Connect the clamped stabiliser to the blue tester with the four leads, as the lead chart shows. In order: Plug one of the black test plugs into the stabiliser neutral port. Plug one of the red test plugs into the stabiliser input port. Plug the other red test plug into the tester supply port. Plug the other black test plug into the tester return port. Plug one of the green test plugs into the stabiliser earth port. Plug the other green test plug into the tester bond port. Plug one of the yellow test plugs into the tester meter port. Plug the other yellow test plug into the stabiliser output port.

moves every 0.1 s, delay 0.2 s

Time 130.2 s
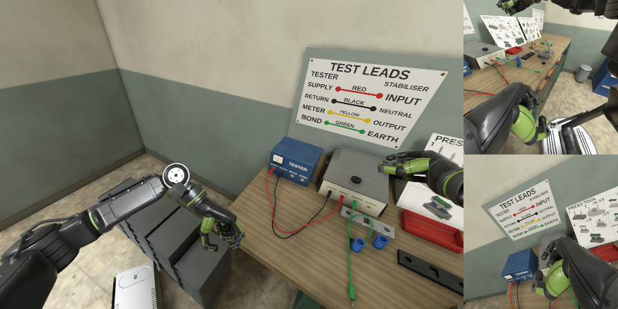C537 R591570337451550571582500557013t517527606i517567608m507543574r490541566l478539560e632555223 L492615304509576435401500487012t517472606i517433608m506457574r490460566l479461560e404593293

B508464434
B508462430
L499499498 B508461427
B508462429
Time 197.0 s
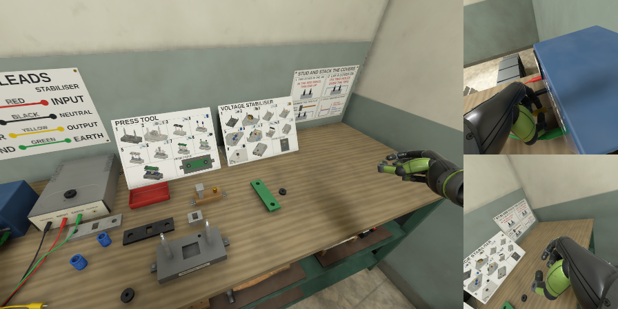C537 R591570338451549571582500557013t517527606i517567608m507543574r490541566l478539560e631555224 L304642323492591541591490539001t517465606i518443609m507455562r490457556l478459551e381602255

L504495487503503501500t502488494i503513491
L504494485504503502500t501493497i502508495
L503493485504503502500t501495498i501507496
L503495488503503501500
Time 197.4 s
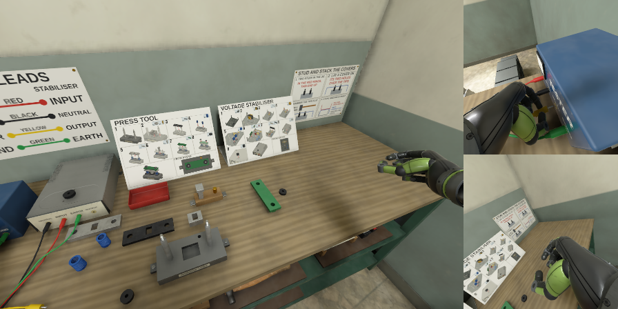C537 R591570338451550571582500557013t517527606i517567608m507543574r490541566l478539560e631555223 L305641319492589544593490536001t519465607i519444609m507455562r490457556l478459551e381604248

L502496492
L502498495i501506496
hold
hold
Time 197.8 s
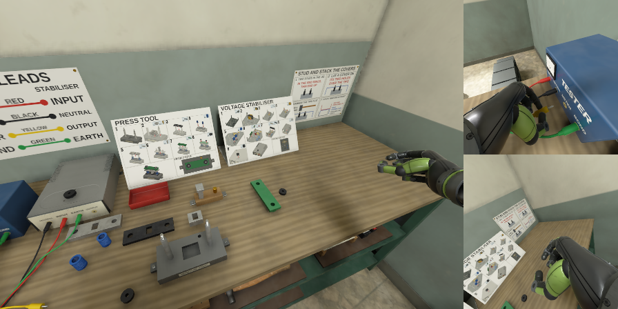C537 R591570338451550571582500557013t517527606i517567608m507543574r490541566l478539560e631555223 L306639315492587548594490533001t519466607i518444609m507455562r490457556l478459551e382607241

hold
hold
L500502503497501499500
L500505508493501497500
L499505512493501497500
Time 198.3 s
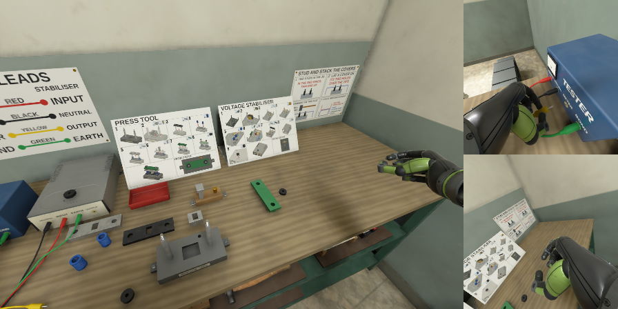C537 R591570338451550571582500557013t517527606i517567608m507543574r490541566l478539560e631555223 L306639314492587548594490533001t519466607i518444608m507455562r490457556l478459551e383607241

L497503513495501498500
L496501512
L497499510499500500500
L498498508
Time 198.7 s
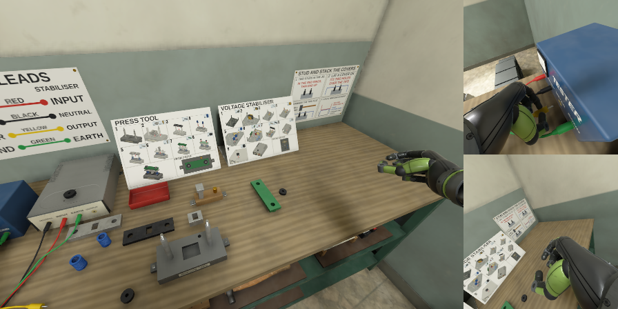C537 R591570338451550571582500557013t517527606i517567608m507543574r490541566l478539560e631555223 L305642318497592540594490532001t519466607i518444608m507455562r490457556l478459551e380603248

L498498506
L498498505
L498498505t501494497i501507495
Lt502493497i502508495
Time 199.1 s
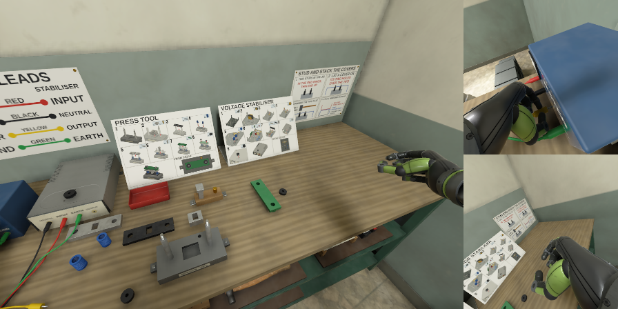C537 R591570338451550571582500557013t517527606i517567608m507543574r490541566l478539560e631555223 L304642322497592539594490532001t518466607i518444608m507455562r490457556l478459551e380601253

Lt502491496i502509494
Lt502490496i502510494
Lt502489495i502511493
hold
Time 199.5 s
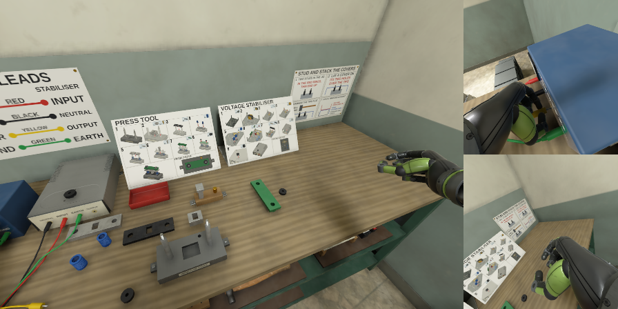C537 R591570338451550571582500557013t517527606i517567608m507543574r490541566l478539560e631555223 L303642323497592539594490532002t518466606i519444608m507455562r490457556l478459551e379600255

Lt503488495
L501500501
L502499499e498499494
L502499496
L503498492502500501500t502491495i502510494
L504496489504500501500t501494497i501507496
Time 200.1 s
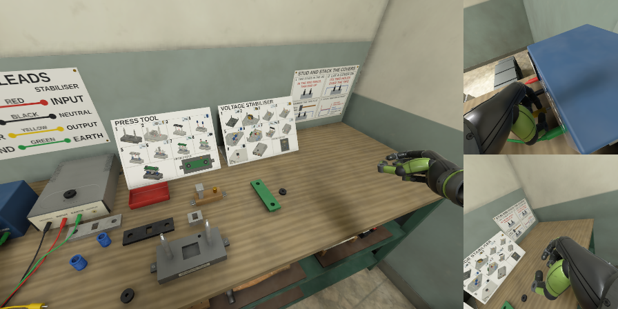C537 R591570338451550571582500557013t517527606i517567608m507543574r490541566l478539560e631555223 L303642323496592539594490532001t518466607i519444608m507455562r490457556l478459551e379600253

L504494487506499502500t501495498i501506497
L504493487506499502500
L503495489505500502500
L502496491503500501500
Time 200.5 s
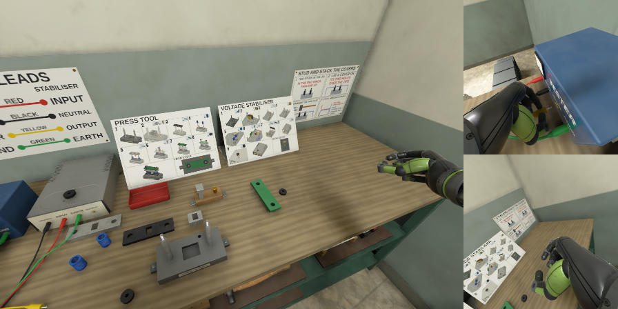C537 R591570338451550571582500557013t517527606i517567608m507543574r490541566l478539560e631555223 L305640318494589545594490532002t518466607i518444608m507455562r490457556l478459551e381604244

L502498494
L502499497
hold
hold
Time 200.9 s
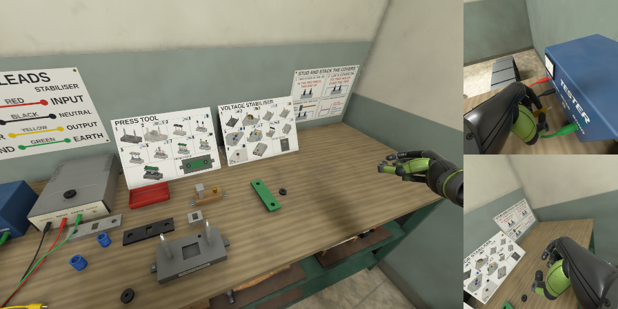C537 R591570338451550571582500557013t517527606i517567608m507543574r490541566l478539560e631555223 L306639315493587548594490532002t519466607i518444608m507455562r490457556l478459551e382606241

L500501503498499500500
L499502507496499499500
L498502511496499498500
L497502512497499499500
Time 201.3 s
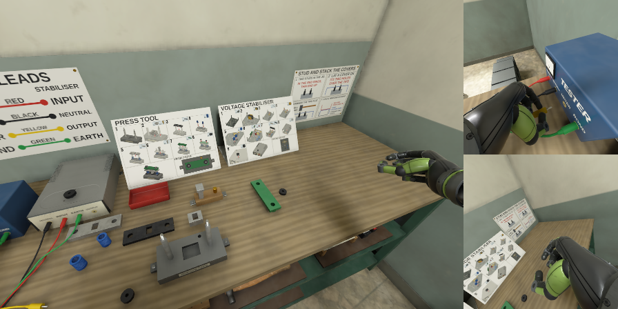C537 R591570338451550571582500557013t517527606i517567608m507543574r490541566l478539560e631555223 L306640316493588547594490533002t519466607i518444608m507455562r490457556l478459551e382606242

L497500511498500500500
L497499509
L498498507
L498498506
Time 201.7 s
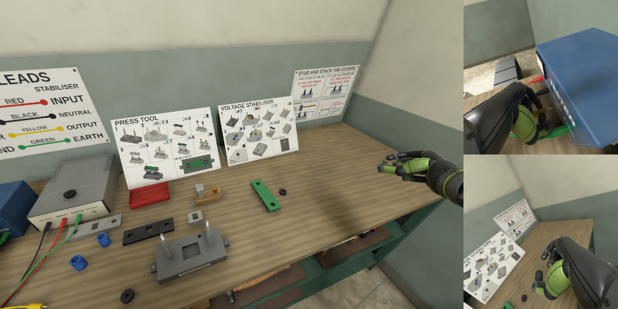C537 R591570338451550571582500557013t517527606i517567608m507543574r490541566l478539560e631555223 L304641320494590543594490534002t519466607i518444608m507455562r490457556l478459551e380603249

L499498505
L499498503
L500498502i501507496
Lt501493497i502508495
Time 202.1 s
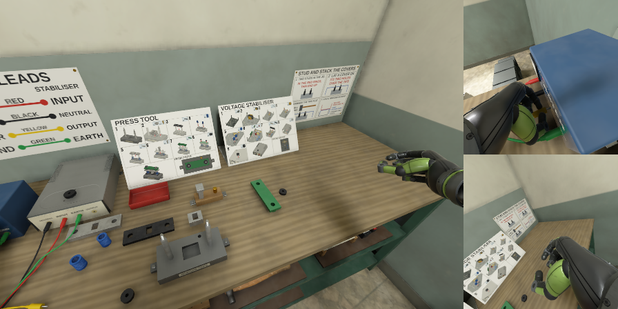C537 R591570338451550571582500557013t517527606i517567608m507543574r490541566l478539560e631555223 L303641324494590543594490534002t518466607i518444608m507455562r490457556l478459551e380601253

Lt501492496i502509495
Lt501491495i502510494
Lt501487493i502513491m500500501l501500501
Lt503480488i504519486r500501501
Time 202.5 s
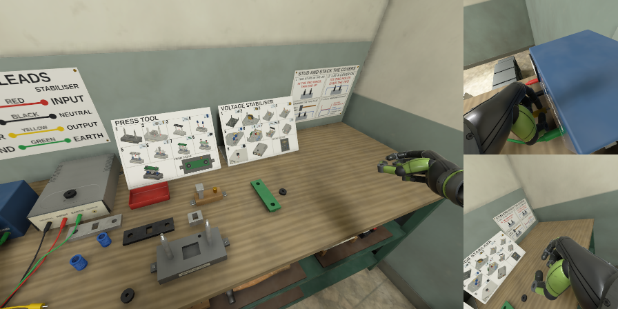C537 R591570338451550571582500557013t517527606i517567608m507543574r490541566l478539560e631555223 L303641324494590543594490534002t518466607i519444608m507455562r490457556l478459551e380601253

L500499502t504475484i506523482
L500499503i505523481
L500498504t504475483r500499499
L500499506m500500499l500500499
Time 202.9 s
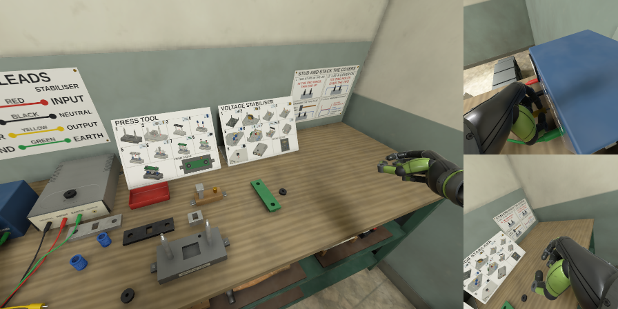C537 R591570338451550571582500557013t517527606i517567608m507543574r490541566l478539560e631555223 L303641324494590543594490534002t517466607i519444608m507455563r490457557l478459551e380601253

L499499508
L499498509
L499497509
L499497509
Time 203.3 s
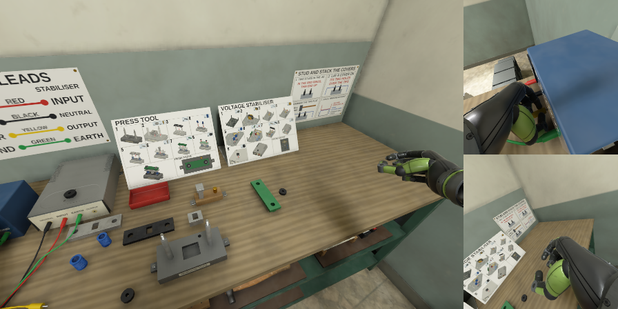C537 R591570338451550571582500557013t517527606i517567608m507543574r490541566l478539560e631555223 L303641325494590542593490534001t517465607i518443608m507455563r490457556l478459551e380600255

L499497508
L499497508
hold
L500497507
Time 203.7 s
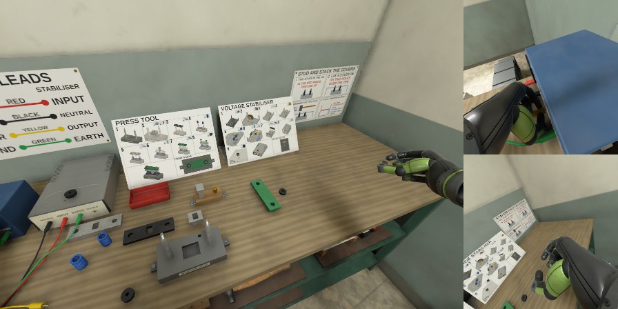C537 R591570338451549571582500557013t517527606i517567608m507543574r490541566l478539560e631555224 L302641327494591542593490534001t516465606i518443609m507455562r490457556l478459551e380599257

hold
hold
L501497503
L501497500t506477485i506524480
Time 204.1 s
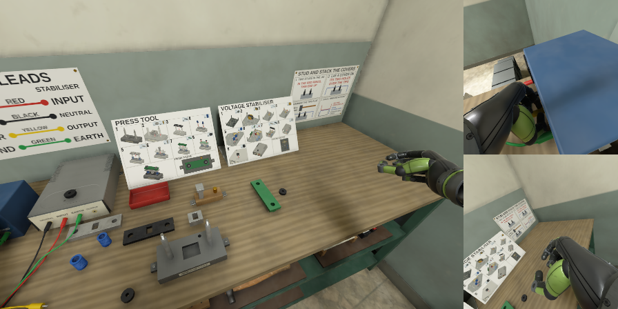C537 R591570338451550571582500557013t517527606i517567608m507543574r490541566l478539560e631555224 L302641327494590542593490534000t516464606i518443609m507455562r490457556l478459551e380599258

L502497498
L502497496
hold
hold
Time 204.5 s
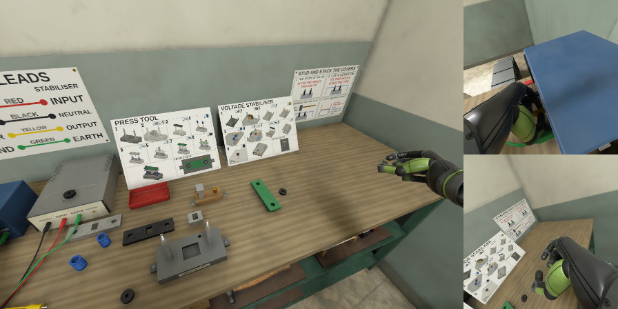C537 R591570338451550571582500557013t517527606i517567608m507543574r490541566l478539560e631555223 L302641326494590543594490534000t517465606i518443609m507455562r490457556l478459551e380600256

L502497498
hold
L501498499
hold
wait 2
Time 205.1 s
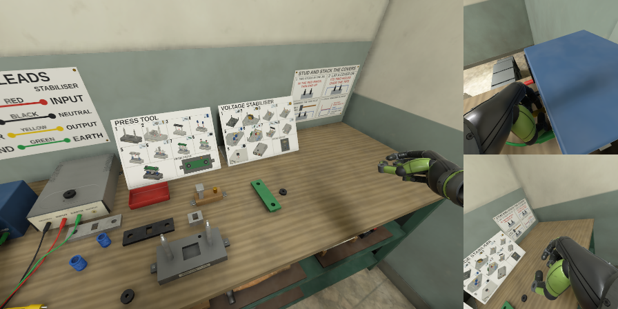C537 R591570338451550571582500557013t517527606i517567608m507543574r490541566l478539560e631555222 L303641326494590543594490534000t517465606i518443609m507455562r490457556l478459551e380600255

L501498499
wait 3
Lt506477485i506523481
Lt503488494i503513492
Lt500501500i500500501
